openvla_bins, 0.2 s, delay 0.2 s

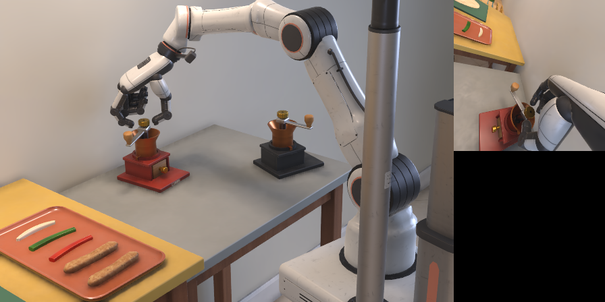R -216 -65 1968, 3 91 40, -98 11 -17, 26, tips 24 34 155, 23 101 158, 9 62 105, -14 57 94, -30 56 85. Camera 866, -3 -92 -40

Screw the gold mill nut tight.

128 128 128 128 128 128 42 128 129 128 128 126 128 128 128 128 128 128 128 128 128 128
